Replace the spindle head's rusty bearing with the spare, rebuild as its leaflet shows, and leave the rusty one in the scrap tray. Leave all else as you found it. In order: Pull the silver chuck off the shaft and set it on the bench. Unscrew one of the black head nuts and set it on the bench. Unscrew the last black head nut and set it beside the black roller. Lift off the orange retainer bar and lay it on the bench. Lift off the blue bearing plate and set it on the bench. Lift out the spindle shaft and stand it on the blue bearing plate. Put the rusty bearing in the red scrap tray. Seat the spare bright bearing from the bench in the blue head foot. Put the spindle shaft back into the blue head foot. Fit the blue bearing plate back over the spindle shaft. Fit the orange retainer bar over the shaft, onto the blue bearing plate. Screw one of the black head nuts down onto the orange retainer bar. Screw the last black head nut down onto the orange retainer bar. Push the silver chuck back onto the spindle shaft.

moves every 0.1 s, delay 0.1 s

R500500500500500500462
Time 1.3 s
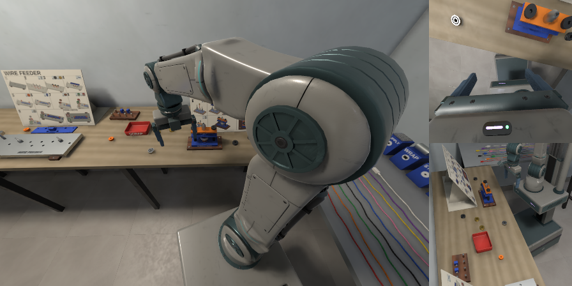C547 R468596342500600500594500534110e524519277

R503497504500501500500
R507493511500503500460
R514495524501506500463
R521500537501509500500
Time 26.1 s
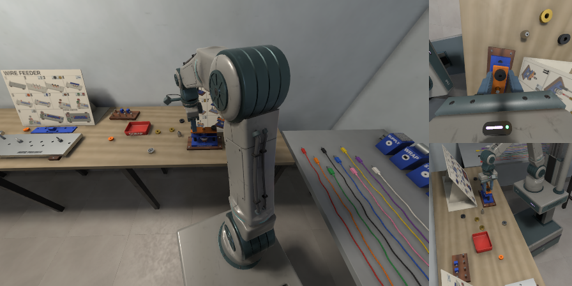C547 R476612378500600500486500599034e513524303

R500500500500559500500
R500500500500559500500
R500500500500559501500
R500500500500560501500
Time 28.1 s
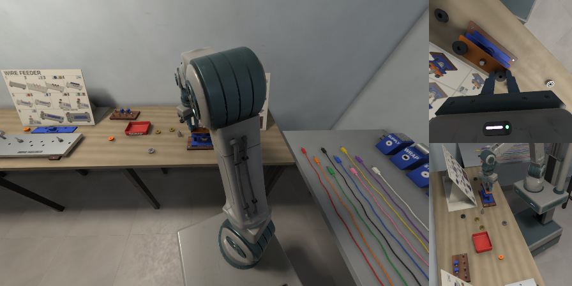C547 R476612378500600499430500429024e505525300

R501500501501442500500
R501500501501440500500
R501500501501440500500
R501500501501440500500
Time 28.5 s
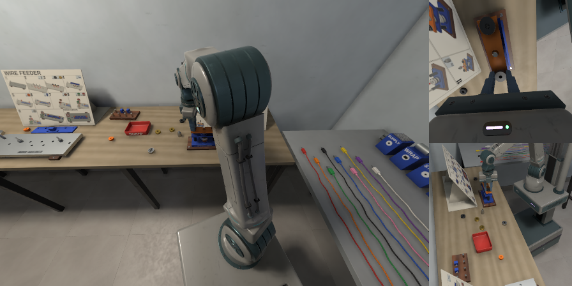C547 R476612378500600499500499400024e507525301

R501500500501440500500
R501500500500440500500
R501500500500440500500
R501500500500440500500
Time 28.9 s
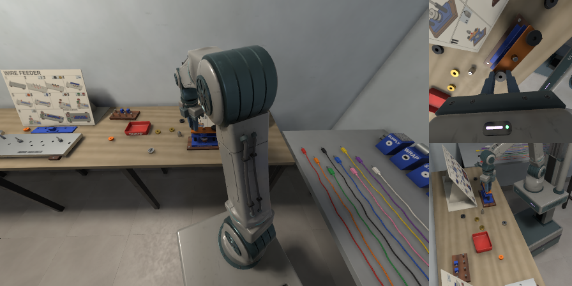C547 R476612378500600499578499437024e509524302

R501500500500440500500
R501500500500441500500
R501500500500441500500
R501500500500440500500
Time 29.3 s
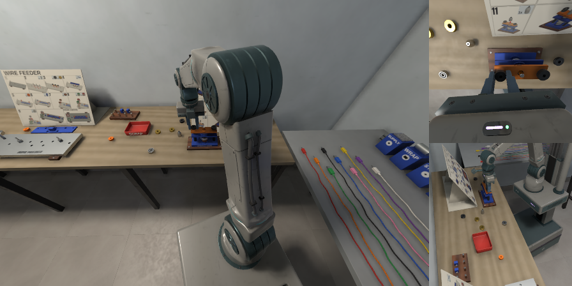C547 R476612378500600499598500521024e511524302

R501500500500440500500
R501500500500441500500
R501500500500441500500
R501500500500440500500
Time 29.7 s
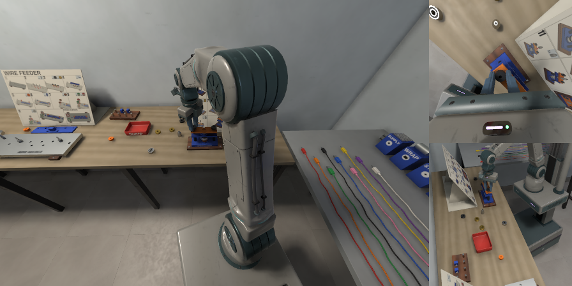C547 R476612378500600500545500589024e513524303

R501500501500440500500
R501500501500441500500
R501500501500441500500
R501500501500440500500
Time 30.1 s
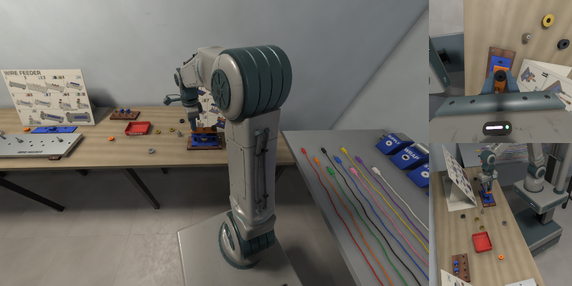C547 R476612378500600499459501591024e515524304

R501500501500440500500
R501500501500445500500
R501500501500465500500
hold
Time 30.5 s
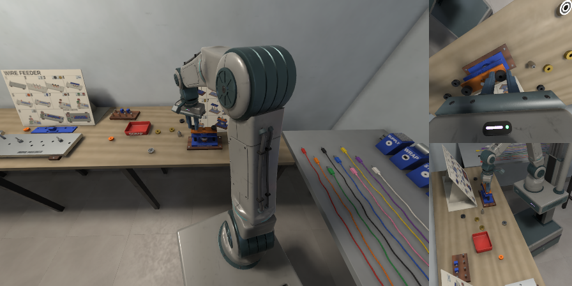C547 R476612378500600499404500527024e516524305

hold
hold
R501500501500501500510
R501500501500506500500
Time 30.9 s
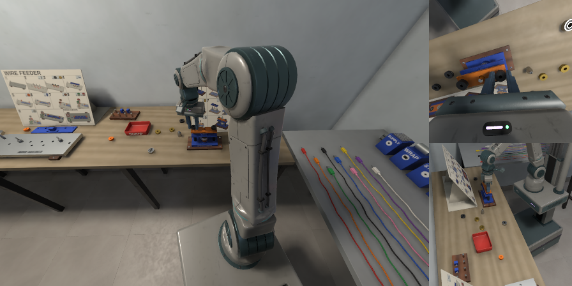C547 R476612378500600499401500516024e517525305

R501500500500527500500
R500500500501548500500
R499500500501557500500
R500500500500559501500
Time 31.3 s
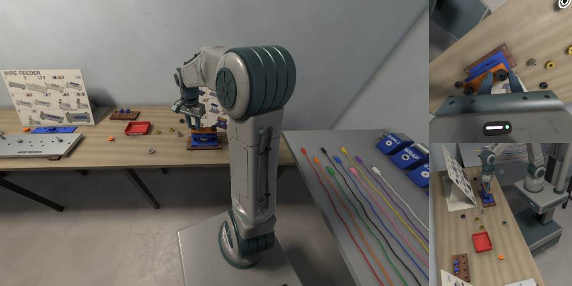C547 R476612378500600500414501552034e516524305

R500499500500560501500
R500499500500560500500e492500497
R500500500500559500500
R500500499500559500500
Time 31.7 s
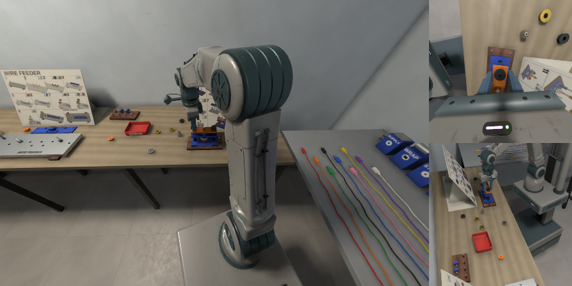C547 R476612378500600500486500599034e514524303

R500500500499559500500
R500500500499559500500
R500500500500560500500
R500500499500560500500
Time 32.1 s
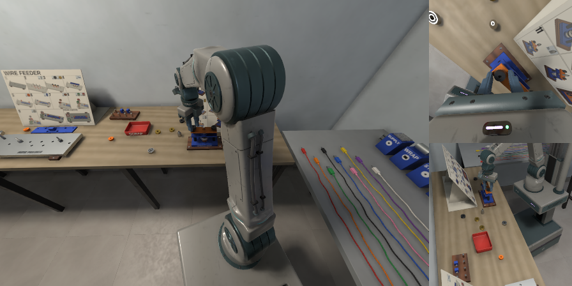C547 R476612378500600499568500573034e512524303

R500500500500559500500
R500500501500559500500
R500500500500559500500
R500500500500559500500
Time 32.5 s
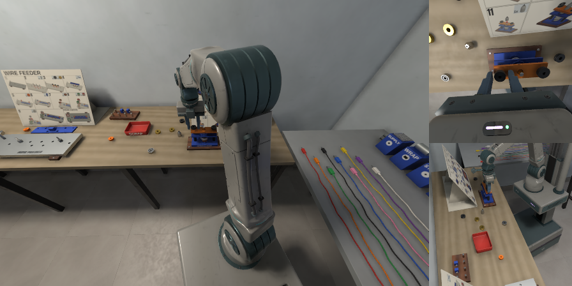C547 R476612378500600500600500493034e510524302

R500500500500560500500
R500500500500560500500
R500500500500559500500
R500500500500559500500
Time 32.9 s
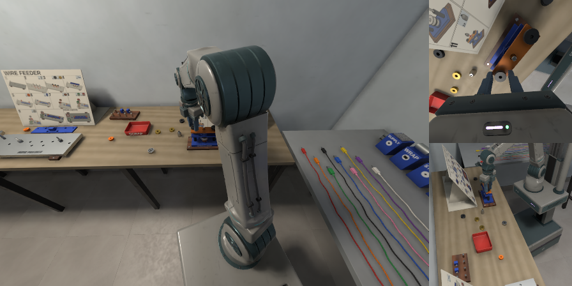C547 R476612378500600499557499418034e508525301

R500500500500560500500
R500500500500560500500
R500500500500559500500
R500500500500555500466
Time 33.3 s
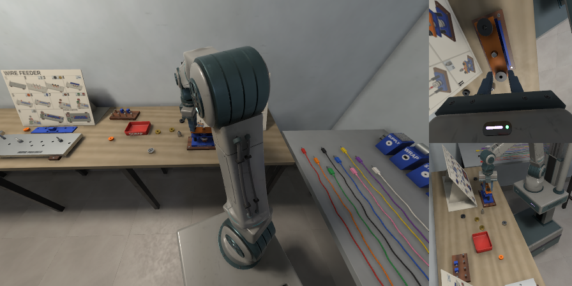C547 R476612378500600499472499404034e506525300

R500500500500534500500
R501500501501507500500
R501500501501476500500
R501500501501452500500
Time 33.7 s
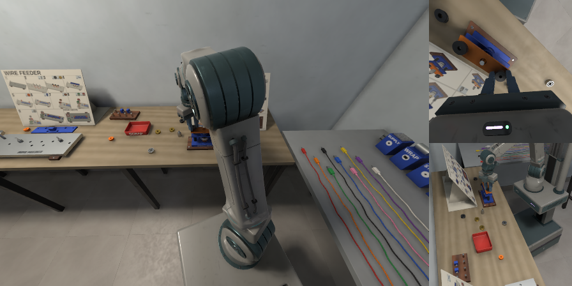C547 R476612378500600499430499429024e505525300

R501500501501442500500
R501500501501440500500
R501500501501440500500
R501500501501440500500
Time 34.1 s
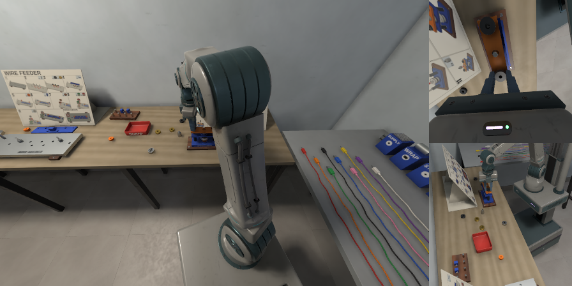C547 R476612378500600499501499400024e507525301

R501500500501441500500
R501500500501441500500
R501500500501440500500
R501500500500440500500
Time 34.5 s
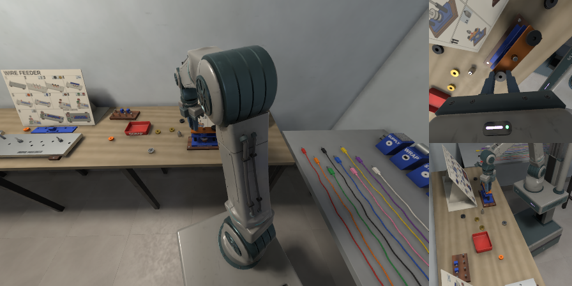C547 R476612378500600499578499438024e509524301

R501500500500441500500
R501500500500441500500
R501500500500440500500
R501500500500440500500
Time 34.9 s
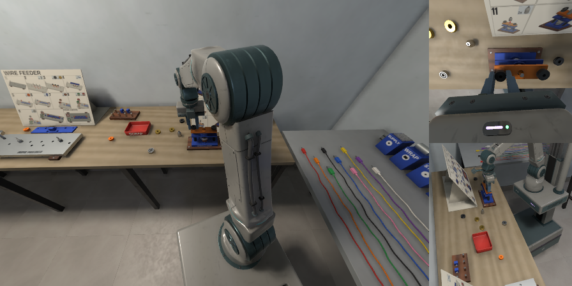C547 R476612378500600500598500521024e511524302

R501500500500441500500
R501500500500441500500
R501500500500440500500
R501500500500440500500
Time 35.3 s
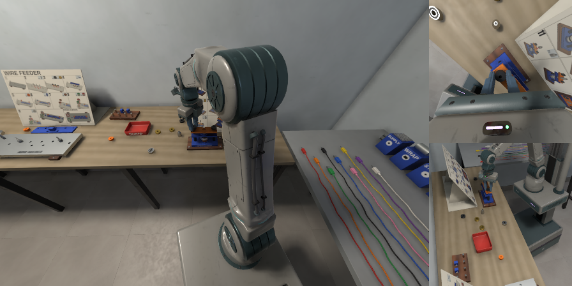C547 R476612378500600500545500589024e513524303

R501500501500441500500
R501500501500441500500
R501499501500440500500
R501499500501440500500
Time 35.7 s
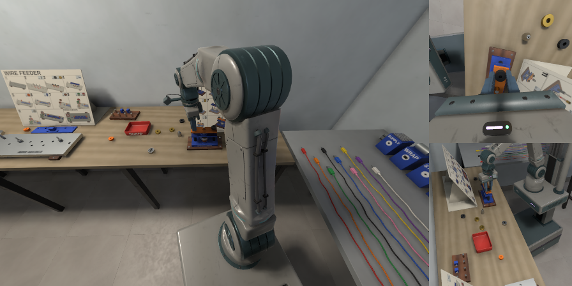C547 R476612378500600499459501591024e515524304

R501498500501441500500
R501498501500445500500
R501499501500465499500
hold
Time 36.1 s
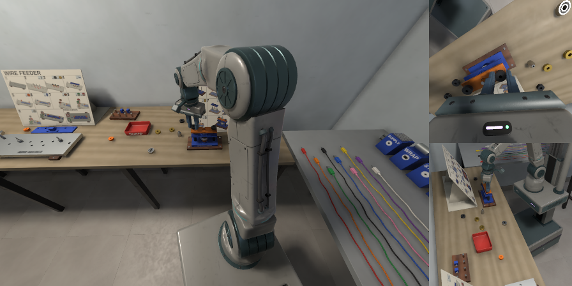C547 R476611378500600499404500527024e516524305

R501500500500498500500
R501500500500500500500
hold
R501498500
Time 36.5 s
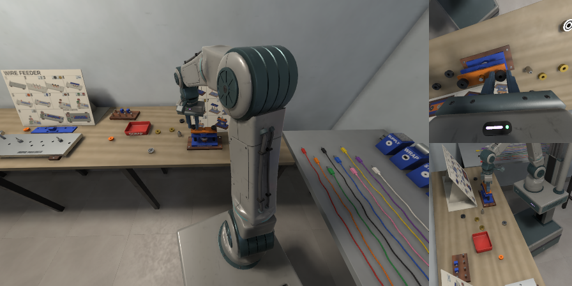C547 R476611378500600499401500516024e517524305

R500489500500501500500
R499480500500506500500
R494486500500523500500
R489499500500540500500
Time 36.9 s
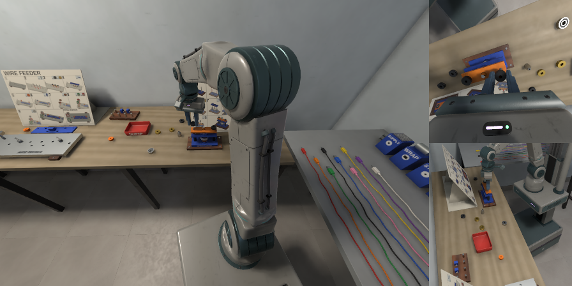C547 R476606378500600500403500524024e517524304

R486507500500548500500
R486510499500550500500
R486512499500550500500
R487512500500550500500
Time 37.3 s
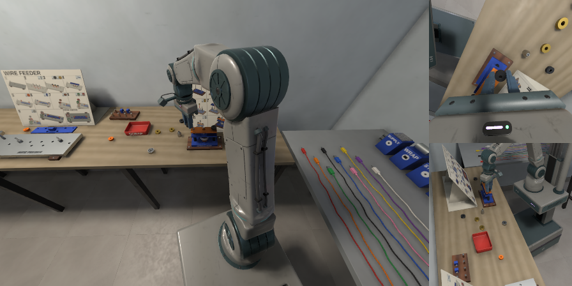C547 R470609378500600499442501581024e514525305

R487512500500550500500e486503503
R486512500500550500500
R485512499500551500500
R487512500500551500500
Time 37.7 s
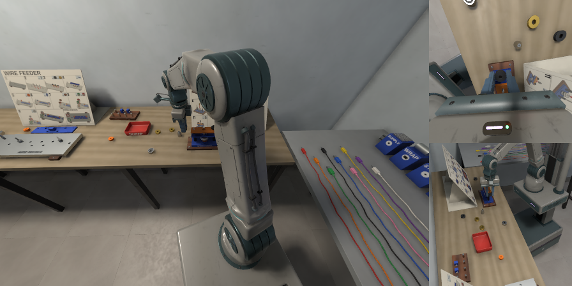C547 R464614378500600499513501599024e508526307

R487512500500550500500
R486512500500550500500
R486512499500551501500
R487514500500550501500
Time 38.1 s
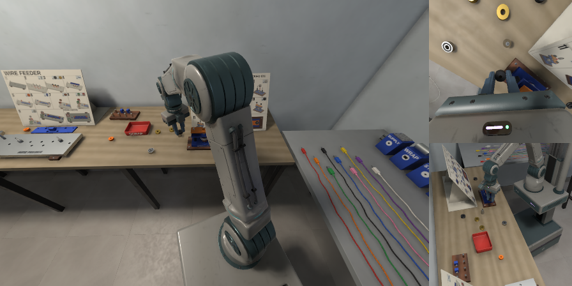C547 R458620377500600499578500563024e503528308

R488523499500545500500
R490532500500538500500
R494533500500523500500
R498528500
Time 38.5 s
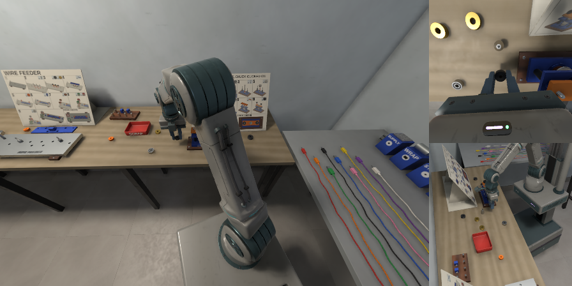C547 R454631377500600499600500506024e496531311

R500520500
R500511500
hold
hold
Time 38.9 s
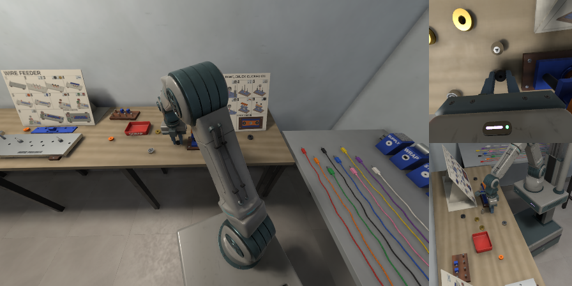C547 R453638377500600499600500503024e493533313

R500501500500500500515
hold
hold
hold
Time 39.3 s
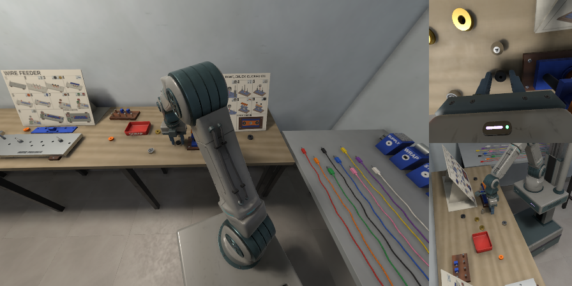C547 R453638377500600499600500503039e493533313

R500498500
R500490500
R501479500500501500500
R502465500500503500500
R505455500500507500500
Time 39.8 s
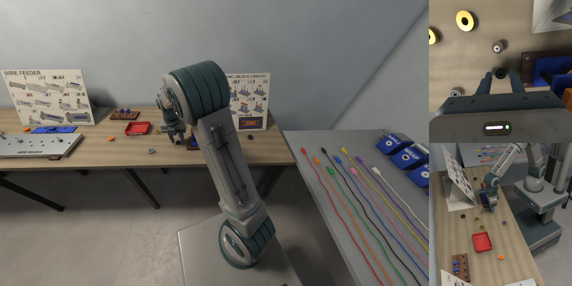C547 R453634377500600499600500503039e494532312

R514454500500519500500
R522458501500531500500
R528467500500540500500
R531477500499545500500
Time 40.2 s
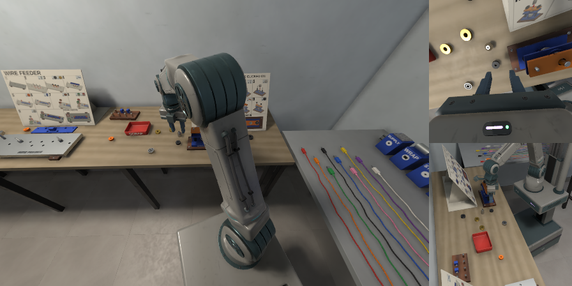C547 R459615378500600500597500476039e500528305

R532485501499547500500
R532489501500547500500
R532491500500547499500
R532491501500548499500
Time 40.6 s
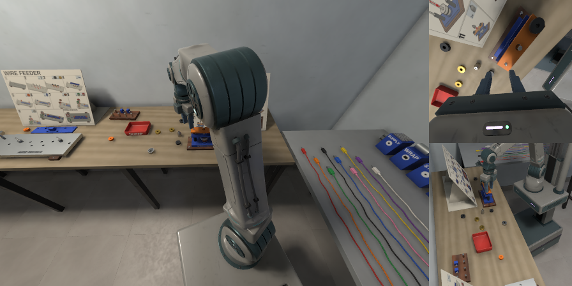C547 R472607378500600500559500420039e506525300

R532492501500548500500
R533492500500547500500
R533494501500547500500
R531498501500547500500
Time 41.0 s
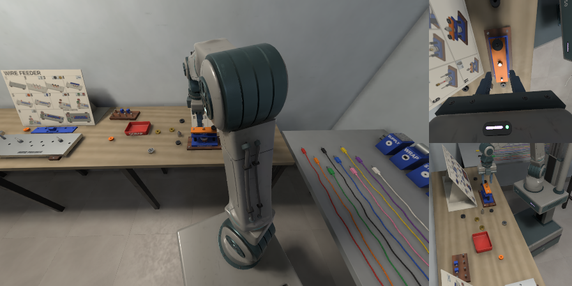C547 R486603378500600500492500400039e511523296

R529508500500543500500
R525519501500536500500
R515523501500522500500
R506520500500509500500
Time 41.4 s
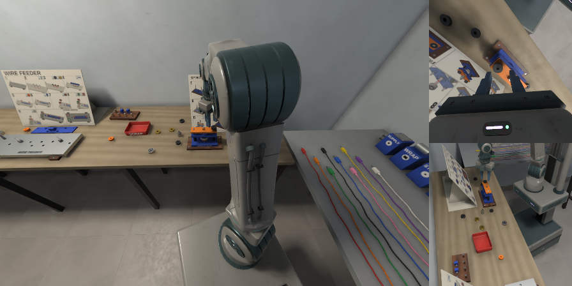C547 R499607379500600500434500425039e513522296

R501512500
R500504500
hold
hold
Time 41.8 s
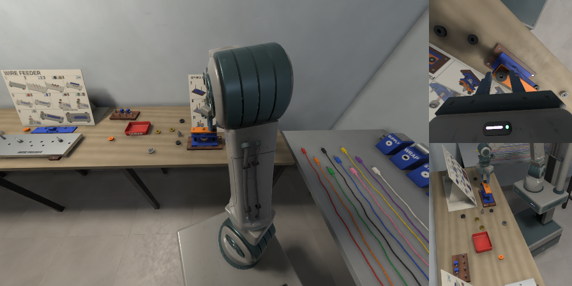C547 R500612379500600500428500430039e512523297

R499501500
R499502500500499499461
hold
R500500501500500500500
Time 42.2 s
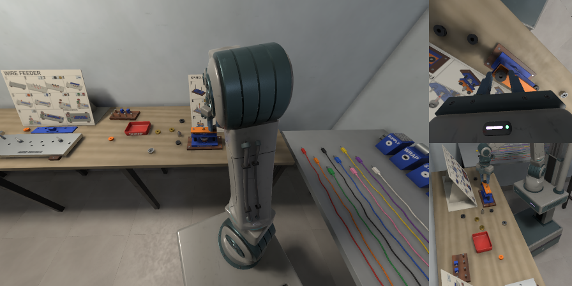C547 R500613379500600500429500430024e512523297

hold
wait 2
R500500501500475500500
R500500501500451500500
R500500500500441500500
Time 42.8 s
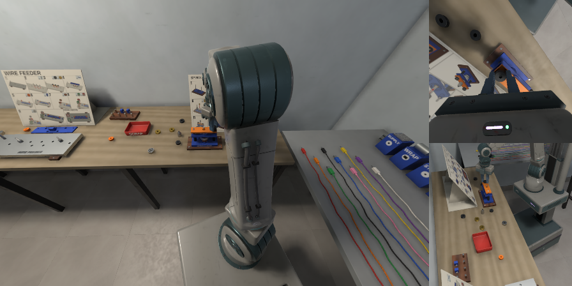C547 R500613379500600500448500414024e512523297

R500500500500440500500
R500500500500441500500
R500500500500441500500
R500500500500440500500
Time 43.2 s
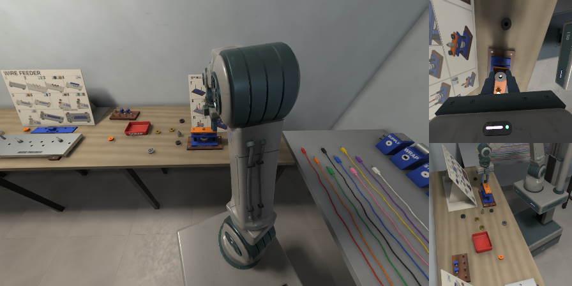C547 R500612379500600500533500406024e514523297

R500500500500440500500
R500500500500441500500
R500500499500441500500
R500500499500440500500
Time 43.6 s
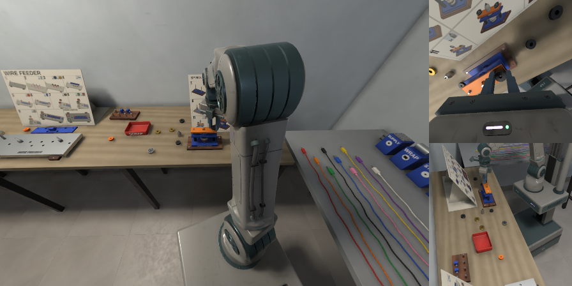C547 R500612379500600500594500467024e515522298

R500500499500440500500
R501500499500441500500
R501500499500441499500
R501500499500440499500
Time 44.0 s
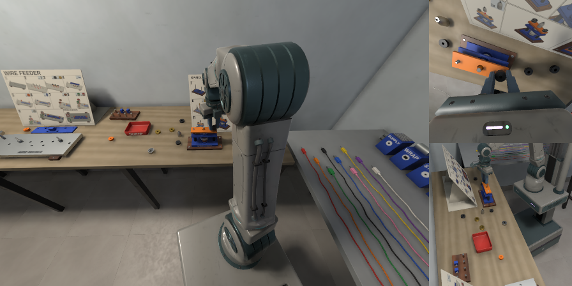C547 R500612379500600500585500552024e517522298

R501500499500440500500
R501500500500441500500
R501500500500441499500
R501500500500441499500
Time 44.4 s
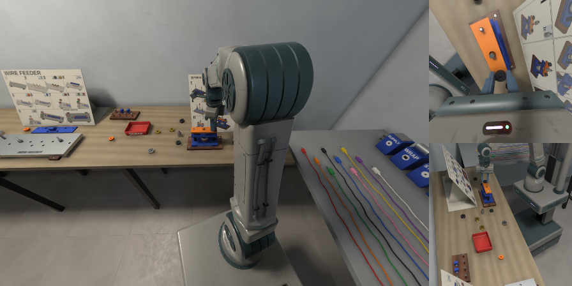C547 R500612379500600499513501599024e518522298

R501500500500440500500
R501500500500440500500
R501500500500441500500
R501500500500441500500
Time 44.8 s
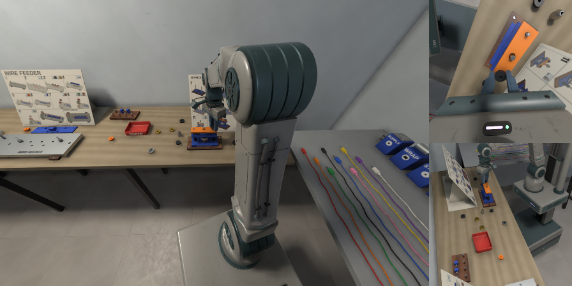C547 R500612379500600499431501572024e519522299

R501500501500444500500
R501500501500465500500
R501500501500487500500
hold
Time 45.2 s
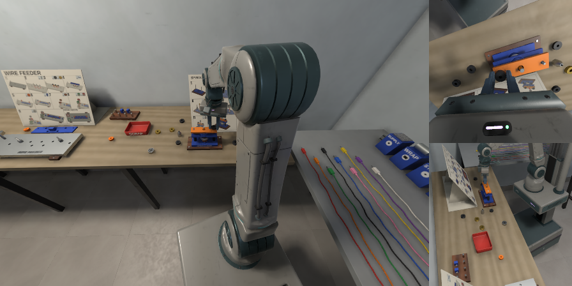C547 R500612379500600499401500516024e520522299

hold
R501500501500502499510
R501500501500507499500
R501500501500527500500
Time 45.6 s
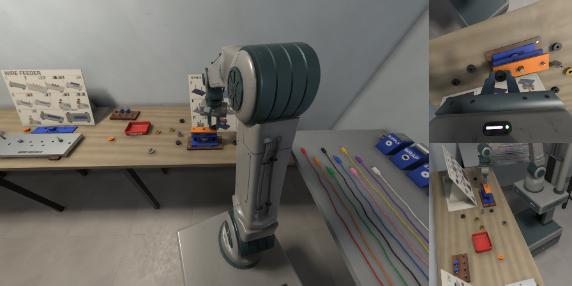C547 R500612379500600499401500517034e520522299

R499500500500548500500
R500500500500558500500
R500500500500559500500e494500498
R500500500500559500500
